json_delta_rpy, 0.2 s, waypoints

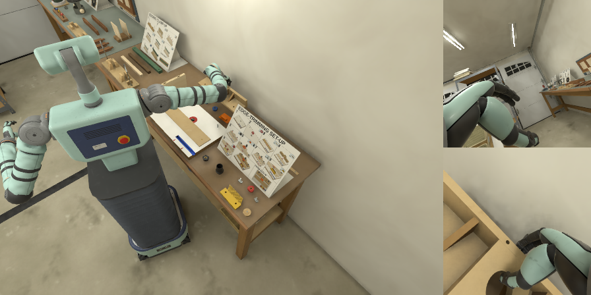R 369 -691 116, 0 0 -100, 32 -95 0, 39, tips 13 14 105, 18 66 105, 3 66 105. L 392 489 173, 77 -19 -61, -64 -30 -71, 60, tips 12 -3 104, 18 -76 105, 4 -76 105. Base. Camera -846 -196 1182, 56 -22 -80, -37 -93 0

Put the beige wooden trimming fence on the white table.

{"right": {"position": {"x": -1.9, "y": 7.5, "z": 5.4}, "rotation": {"roll": 0.9, "pitch": 0.2, "yaw": 2.0}, "grip": 0.29, "thumb": {"thumb_x": 1.7, "thumb_y": 24.6, "thumb_z": -6.3}, "index": {"index_x": -0.8, "index_y": -16.4, "index_z": -3.1}, "middle": {"middle_x": 0.3, "middle_y": -9.3, "middle_z": -2.2}}, "left": {"position": {"x": -0.4, "y": 0.9, "z": -0.1}, "thumb": {"thumb_x": 0.2, "thumb_y": 0.5, "thumb_z": -0.2}, "index": {"index_x": 0.0, "index_y": -0.3, "index_z": 0.2}, "middle": {"middle_x": -0.1, "middle_y": -0.7, "middle_z": 0.0}}, "base": {"forward": 0.1, "left": 0.0, "turn_left": 0.0}}
